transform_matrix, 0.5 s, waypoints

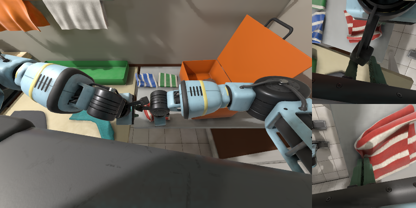R 410 36 795, 15 3 -99, 95 26 15, 2. L 389 139 888, 41 -12 -90, -91 -16 -39, 23. Base. Head 9 57. Camera 179 11 1307, 53 9 -84, 16 -99 0
right matrix: -0.258 0.955 0.147 0.410 0.966 0.257 0.026 0.036 -0.013 0.149 -0.989 0.795; gripper: 0.002
left matrix: 0.097 -0.905 0.414 0.389 -0.979 -0.162 -0.124 0.139 0.179 -0.393 -0.902 0.888; gripper: 0.023
base: 0.000 0.000 0.000
head: 0.160 0.999

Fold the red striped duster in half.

right matrix: -0.225 0.879 0.420 0.387 0.974 0.211 0.081 0.030 -0.017 0.428 -0.904 0.797; gripper: 0.000
left matrix: 0.097 -0.905 0.413 0.389 -0.979 -0.162 -0.124 0.138 0.179 -0.393 -0.902 0.888
head: 0.160 0.998
